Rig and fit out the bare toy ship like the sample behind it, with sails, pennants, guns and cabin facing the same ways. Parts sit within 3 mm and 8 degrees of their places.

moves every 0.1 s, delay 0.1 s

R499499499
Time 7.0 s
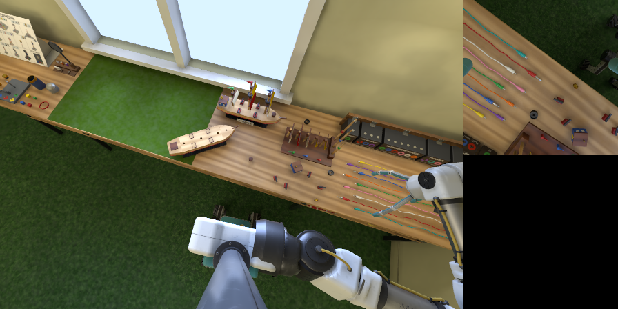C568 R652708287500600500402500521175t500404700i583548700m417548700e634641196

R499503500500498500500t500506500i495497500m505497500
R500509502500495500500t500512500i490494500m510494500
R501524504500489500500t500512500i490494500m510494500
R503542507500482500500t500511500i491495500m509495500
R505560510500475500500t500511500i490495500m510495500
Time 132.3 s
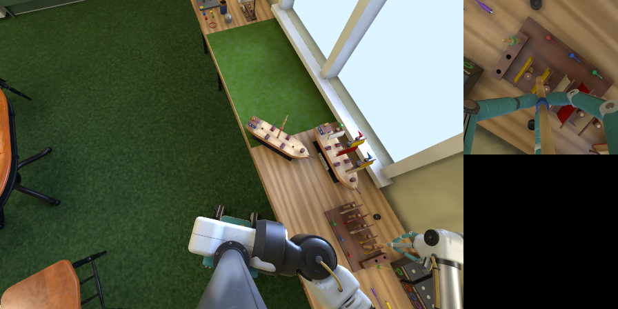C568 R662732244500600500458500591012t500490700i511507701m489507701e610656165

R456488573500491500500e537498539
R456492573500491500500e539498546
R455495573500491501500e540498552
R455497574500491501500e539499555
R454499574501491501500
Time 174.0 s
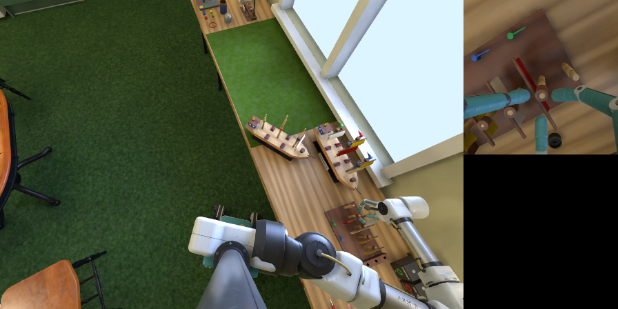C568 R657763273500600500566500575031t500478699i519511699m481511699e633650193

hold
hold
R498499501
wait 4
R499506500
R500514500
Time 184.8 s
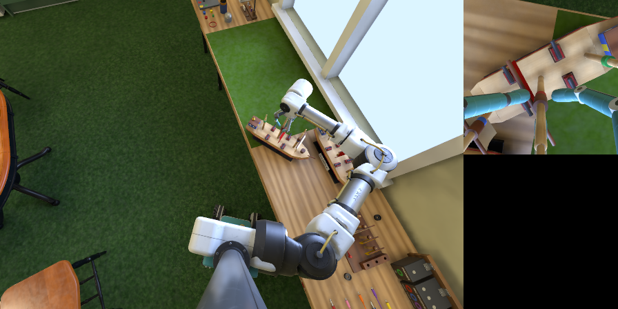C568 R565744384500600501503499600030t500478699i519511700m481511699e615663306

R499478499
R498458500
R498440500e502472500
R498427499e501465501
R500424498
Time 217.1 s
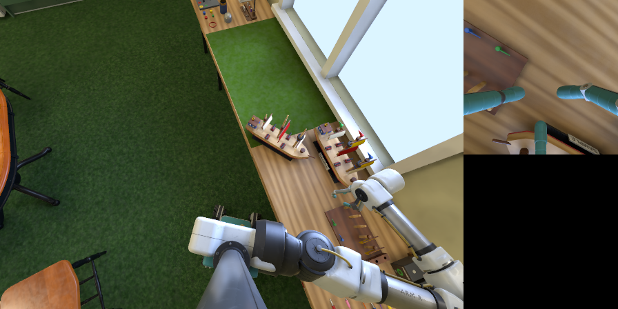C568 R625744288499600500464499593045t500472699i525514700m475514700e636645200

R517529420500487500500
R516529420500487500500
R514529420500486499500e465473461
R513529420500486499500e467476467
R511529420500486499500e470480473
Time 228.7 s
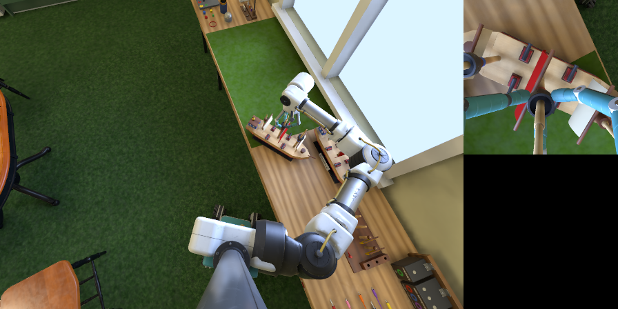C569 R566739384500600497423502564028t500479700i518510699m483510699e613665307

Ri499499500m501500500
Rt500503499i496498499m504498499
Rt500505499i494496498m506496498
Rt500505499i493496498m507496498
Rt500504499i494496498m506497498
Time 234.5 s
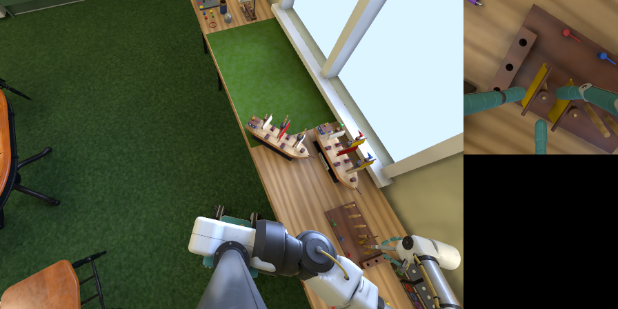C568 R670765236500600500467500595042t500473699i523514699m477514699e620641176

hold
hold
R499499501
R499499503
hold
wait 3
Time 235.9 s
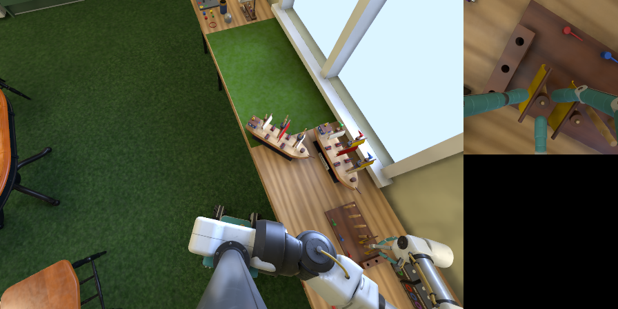C568 R670771237500600500468500595031t500477699i518511698m482511698e623643179

Ri502501501m498501501
hold
hold
hold
Rt500506500i495497500m504497500
hold
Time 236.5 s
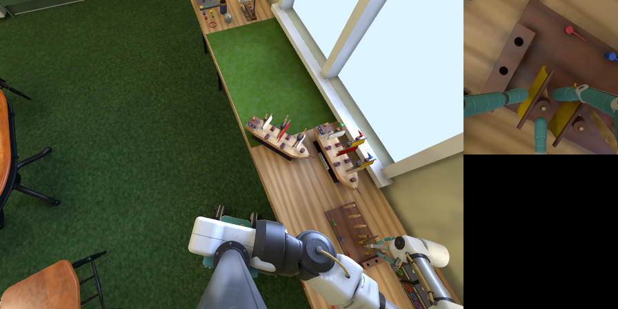C568 R670774236500600500468500595035t500476700i520512700m480512700e624643180

Rt500506500m504498500
Rt500505500i496498500m505498500
Rt500505499i495497499m505497499
Rt500502500i498499500m502499500
Rm501499500
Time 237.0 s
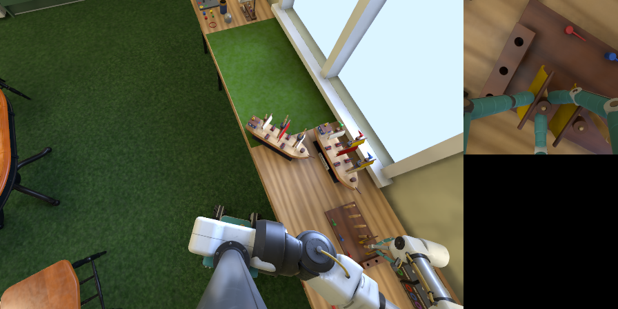C568 R670774236500600500468500595018t500485700i514508699m487508699e624643180

hold
Ri499499500
Rt500502499i498499500
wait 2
R499490501i498499499
R498478501e495498494
R496457504e489492488
R491440509500499500500m501500500e484489483
R483430519500498500500t500502500e484487484
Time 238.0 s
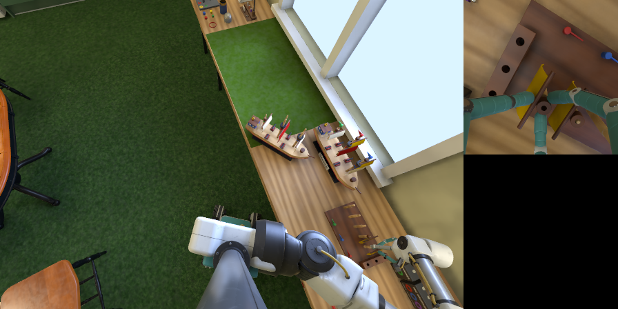C568 R670768237500600500468500595018t500485699i513508700m486508700e621642178

R474429529500496500500i498498499m502499500e488488489
R465435540500494500500e495490497
R458444548499492500500t500502499m502499499e503495504
R452454554499491501500i497498499m502499499e511500512
R448462558499491501500e518504519
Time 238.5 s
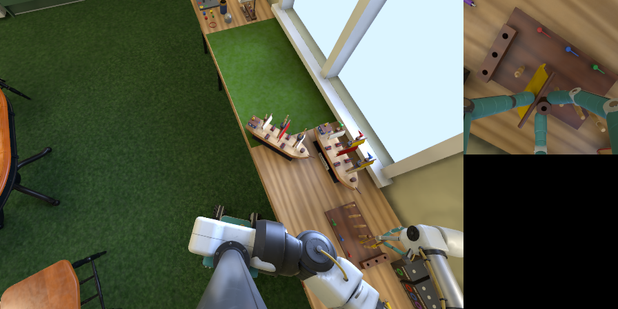C568 R660742248501600500463500593018t500485700i513508700m487508700e617637173

R447470561500491501500m502499499e524508527
R445475563500491500500e529511535
R446477565500490500500m503499499e533513543
R447478566500490500500e535516550
R450478568500490501500e536518558
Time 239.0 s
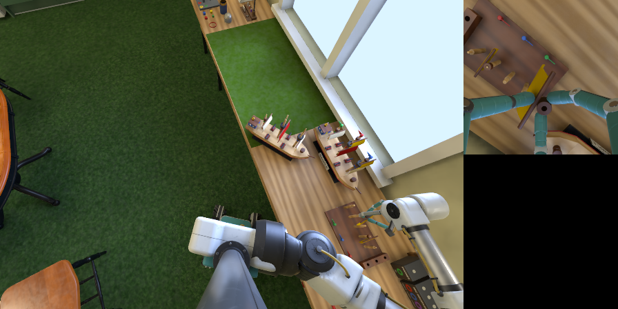C568 R640730272501600499451501587018t500485699i513508700m487508699e626639183

R452479570500490501500e536523567
R454479571500490500500m503498499
R456478572500490500500
R458478573500490500500t500502500i496498499
R460478575501490500500
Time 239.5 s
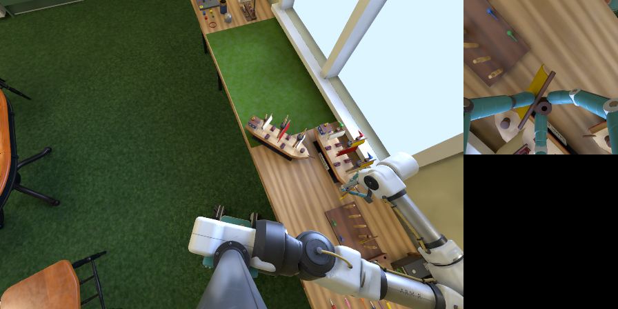C568 R621722299501600499440501580018t500485699i513508700m487508699e640648211

R462478576501490500500
R465478576500490500500
R467478577500490500500
R468479578500490500500
R469482578501490500500e481506582
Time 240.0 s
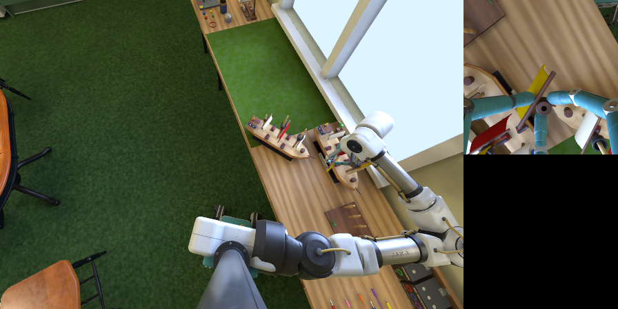C568 R607714330501600499429502571018t500485700i513508700m487508699e643656249

R470485578501490500500e475501580
R471491576501491499500t500503499
R472498572501491499500i496497499
R478507555501493499500
R485514535
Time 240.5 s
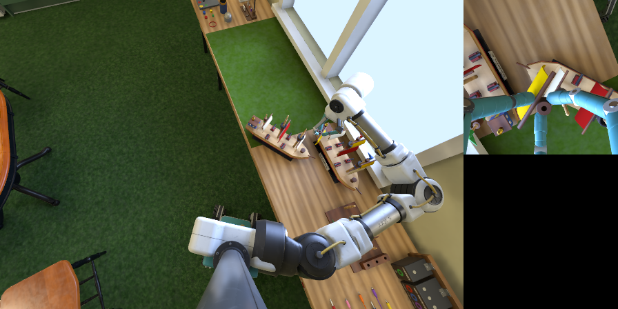C568 R596708360501600498421501561017t500485700i513508700m487508699e633657281

R493513516501498500500
Rm504498500
hold
hold
hold
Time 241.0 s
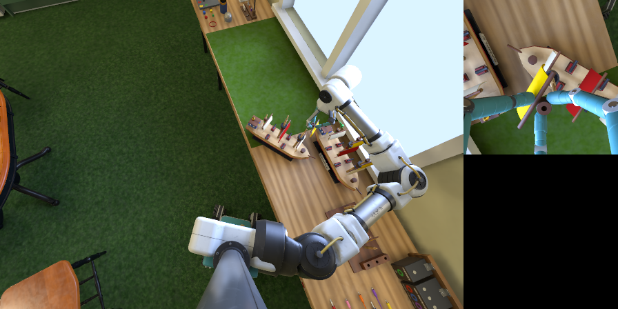C568 R593712369501600499418501557017t500485700i513507700m487508700e629659288

Rm504498498
Ri496497498
hold
R498498497
hold
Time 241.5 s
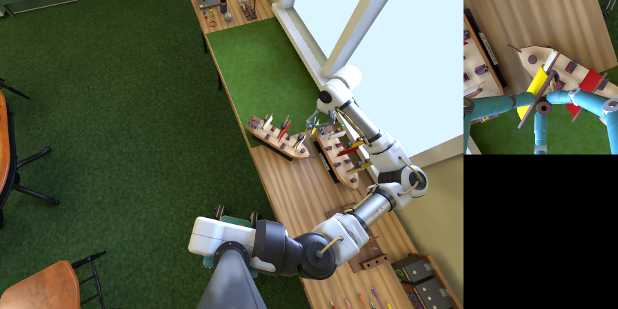C568 R593713369501600499418501557017t500485700i513507700m487507700e629659288

hold
hold
hold
R494504498502500499500i495498498m503498498
R489509496504500498500
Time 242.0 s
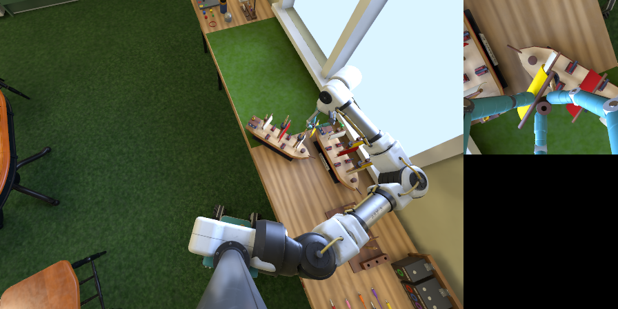C568 R592712369501600499418501557017t500485700i513507699m487507700e629659288

R487515495505500498500t500502499
R487518496505500498500
R491518497i496498499m504498499
R494517499
R497517499t500503499
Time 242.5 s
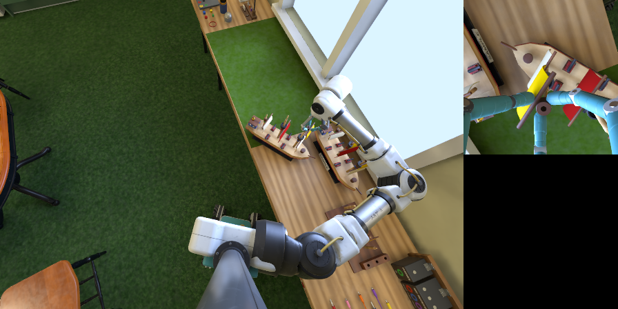C568 R589719368503600505418500557017t500485699i513508699m487507699e630662286

R498519499
R498520499
R498519499i496497499
R499516499
R499512499
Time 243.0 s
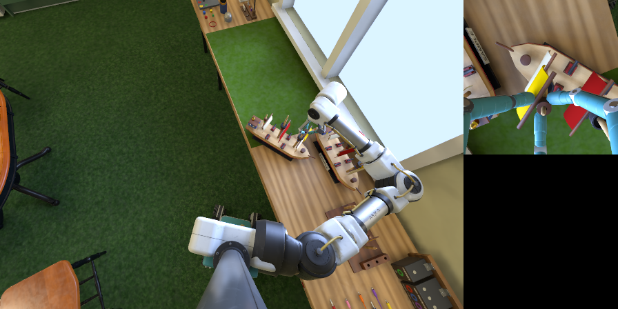C568 R588727368503600505418500557017t500485699i513508699m487507699e630666285

Rm504498499
Rm504498500
R498500499
hold
hold
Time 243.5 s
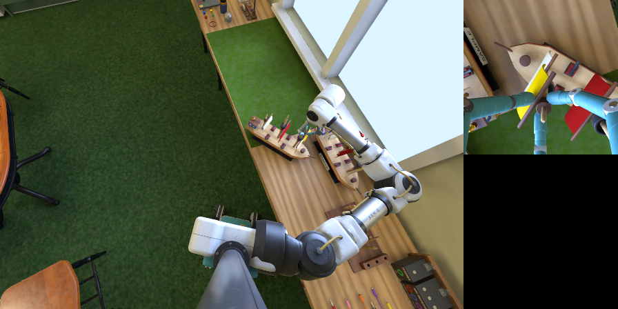C568 R588729368503600505418500558017t500485699i513507699m487507700e630667285

Rm505499499
Rt500499500i498499499m502500499
Rt500493500i504502500m496503499
Rt500491500i506503500m494504499
Rt500492500i507504500m493505499
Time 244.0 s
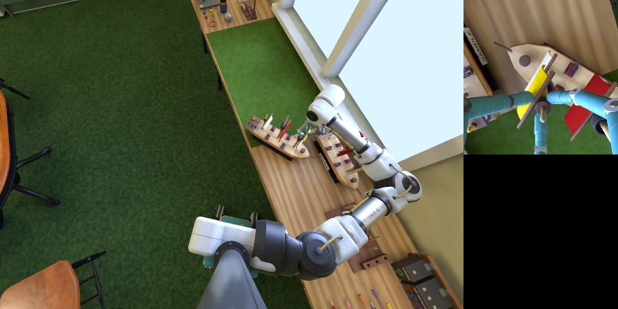C568 R588729368503600505418500557022t500481699i515508699m486509699e630667285

Rt500497500m495503500
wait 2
Rm500499500
R499497499
R499489499
R499479499
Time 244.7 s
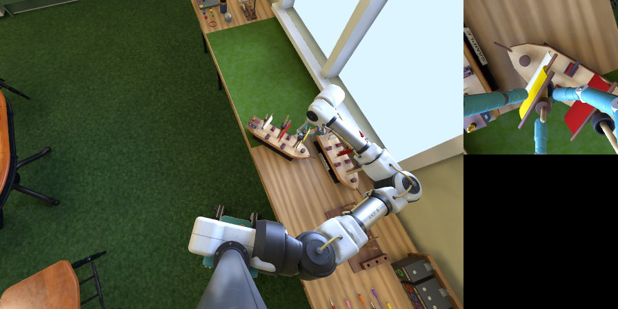C568 R588729368503600505418500557035t500476699i521512699m479512699e630667285

R500467498
R502461494500501500500e504482497
R511466480500503500500
R522478463500506500500
R533494445500508501500
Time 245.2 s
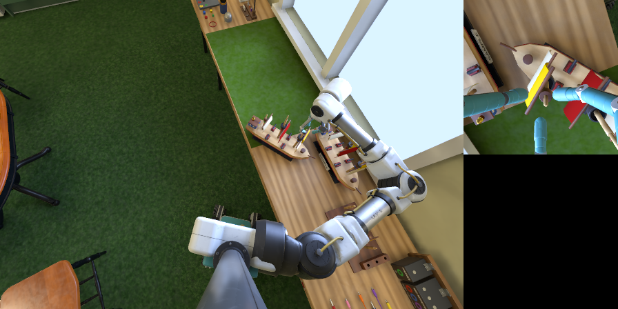C568 R590719367503600505419500558035t500476699i521512699m480512699e631663284

R541505434499510501500
R544512429499511501500
R544516428499511501500
R543519428499511501500
R543521429499510501500
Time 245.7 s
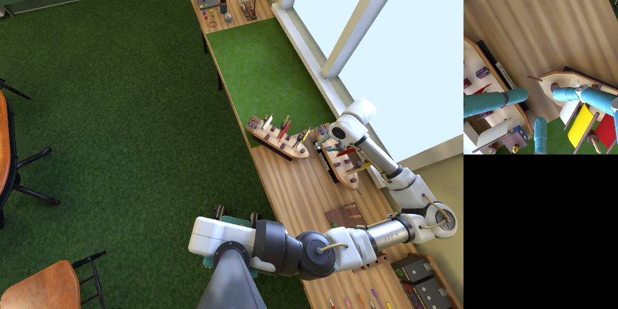C568 R605721343503600504427499568035t500476699i521512699m480512699e642660257

R543522429499510501500
R543523429499510501500
R543524429499510501500
R543524429499510501500e486473424
R543525430499511500500
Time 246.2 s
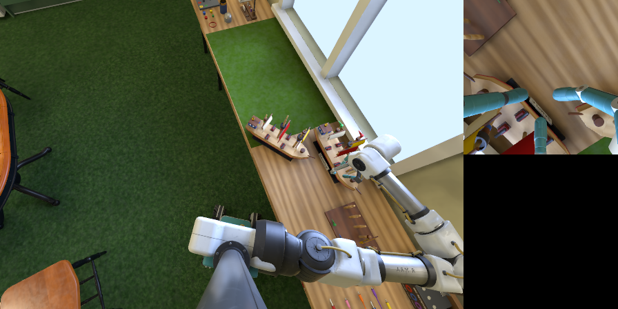C568 R621729318502600504436498577035t500476699i521512699m480512699e643652223

R543525430499511500500
R543526430499511500500
R543527429499510501500
R543528430499510501500
R542529430499510500500e478483464
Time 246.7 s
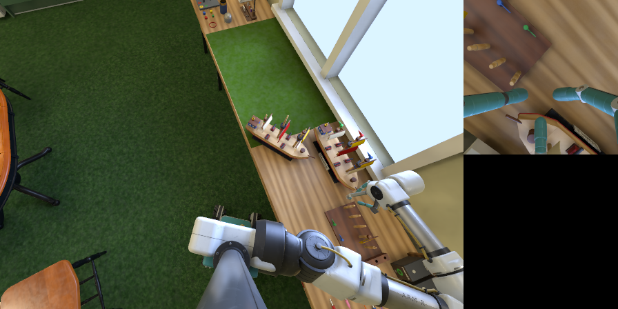C568 R639740290501600502448499586035t500476699i521512699m480512699e635641198

R542531431499510500500
R542533432499510500500
R540536435499510500500
R537538440499509500500
R528535455499507499500e500505499
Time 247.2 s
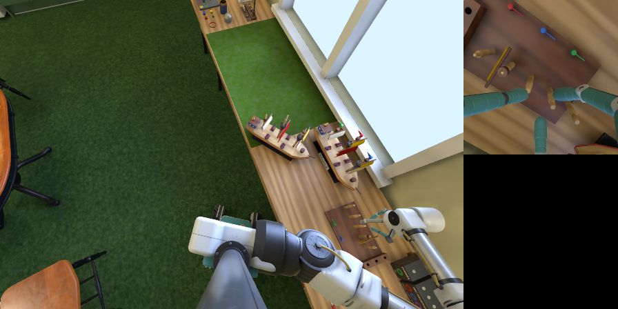C568 R658754261500600501462499593035t500476699i521512699m480512699e627635186

R518529470
R508519485499502499500
hold
hold
hold
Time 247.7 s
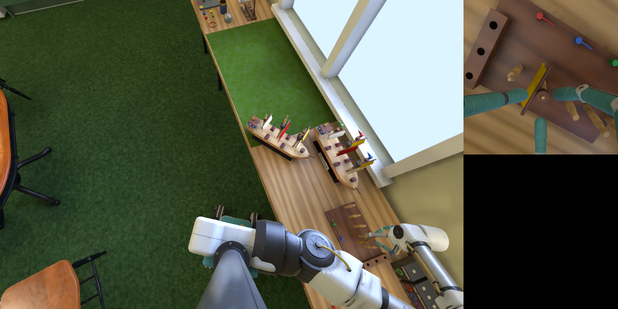C568 R666765248500600500468500595035t500476699i521512699m480512699e627636186

hold
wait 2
R499499502
hold
R499499502
hold
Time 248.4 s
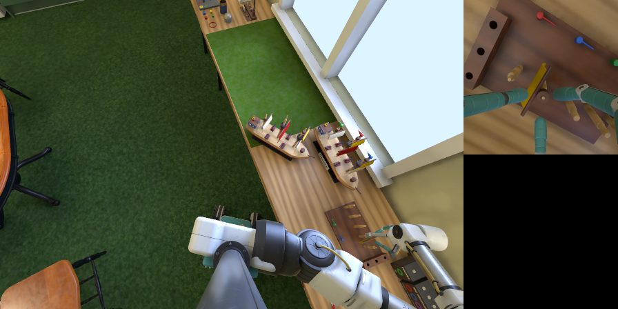C568 R666766249500600500468500595035t500476699i521512699m480512699e627636186

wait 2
R498507500
R498515500
R498522500500500501500
R498522500
R498516500
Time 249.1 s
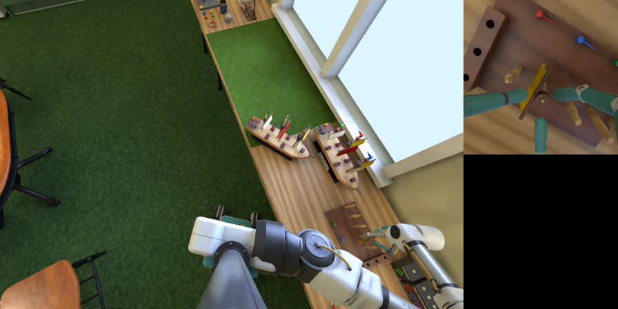C568 R666769249500600500468500595035t500476699i521512699m480512699e628637188

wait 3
R499499500
hold
hold
Rt500502500i498499500m502499500
Rt500504500i496498500m504498500
Rt500504500
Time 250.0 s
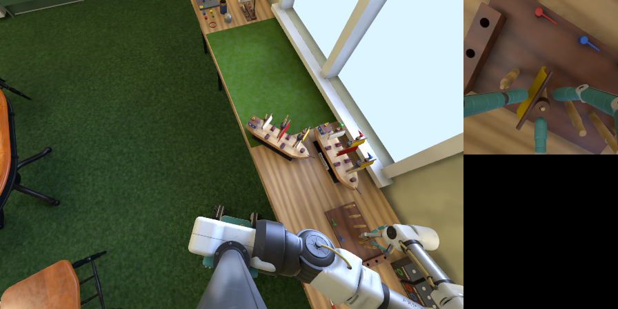C568 R666774248499600500468500595035t500476699i521512699m480512699e630638190

Rt500504500i496498500m503498500
Rt500504500i496498500m503498500
Rt500504500i496498500m503498500
Rt500501500i498499500m501499500
Rt500505498i493496498m506496498
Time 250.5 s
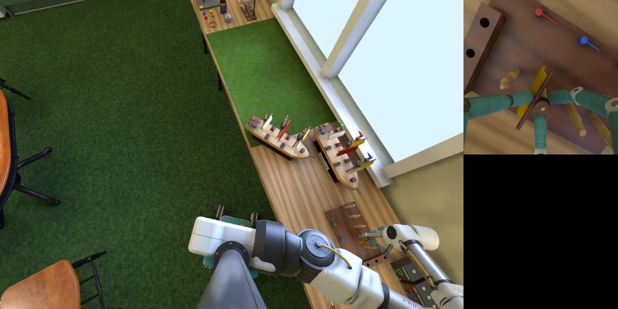C568 R666774248499600500468500595022t500482699i515508699m485509699e630638190

Rm506497498
Rt500505499m506497498
hold
hold
R499490501
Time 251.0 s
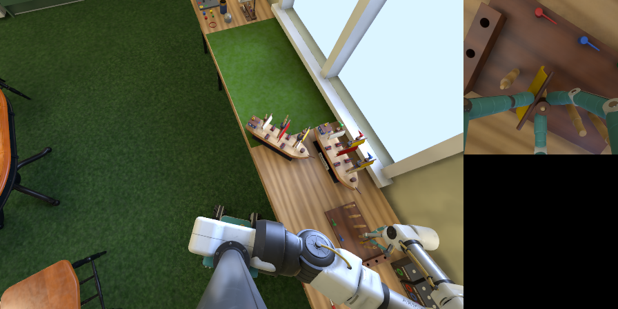C568 R666774248499600500468500595017t500485699i512507699m487507699e630638190

R498478501
R495457504e488489484
R490440508500499500500e483487478
R481430517500498500500e482486478
R472429525500496500500e486488484
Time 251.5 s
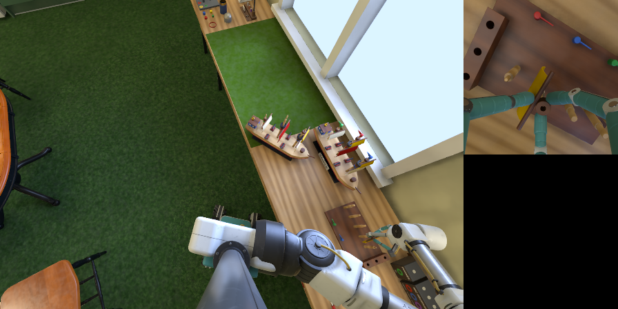C568 R665763250500600500468500595017t500485699i512507699m487507699e626635186

R462436536500494500500e493492493
R455443543500493500500e500498501
R449453550500492500500e508504510
R446460553500492500500e515509519
R443467556500491501500e521513527
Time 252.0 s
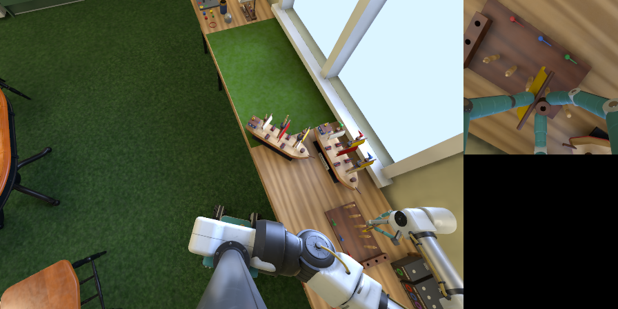C568 R653740261500600500462500592017t500485699i512507699m487507699e623632182

R443471557500491501500e525517534
R442475559500491501500e529521543
R443476560500491500500e531525552
R444477562500491500500e532530561
R445477563500491500500
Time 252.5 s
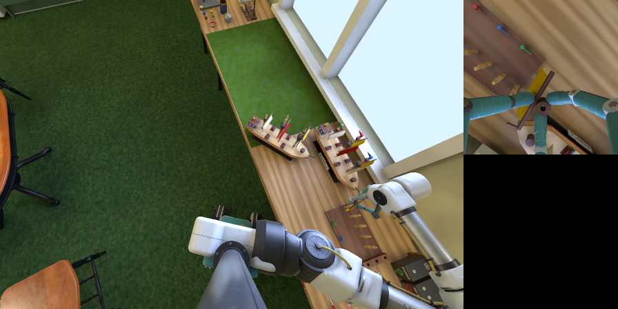C568 R631728284500600500451500587017t500485699i512507699m487507699e633638196

R447477565500491501500
R448477566500491500500
R450476567500491500500
R452477568500491500500
R454476569500491500500
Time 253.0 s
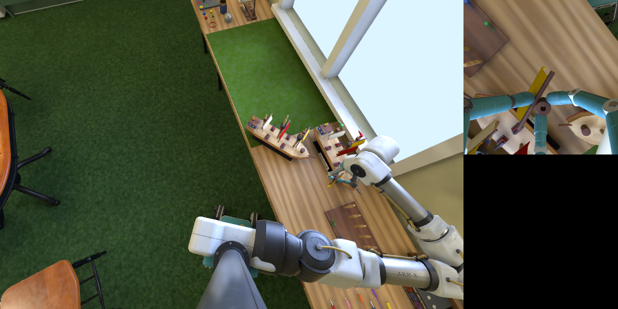C568 R610719309500600500440500580017t500485699i512507699m487507699e644653229

R456476571501491500500
R457476571501491500500e482512589
R459477572501490500500e478497582
R461477573500490500500e474482577
R462477574501491500500
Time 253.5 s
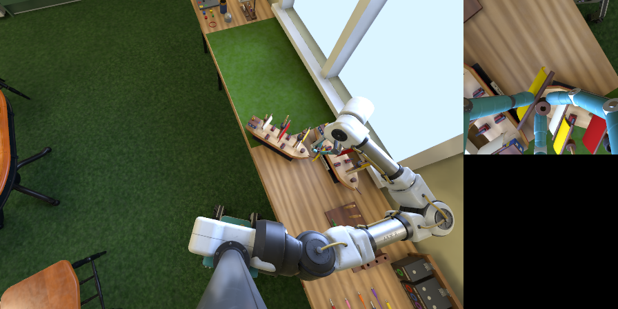C568 R591709340500600499430500571017t500485699i512507699m487507699e639661266

R463480574501491500500
R463483574501491500500
R464490572501491500500
R466497568501492499500
R474507552501494499500
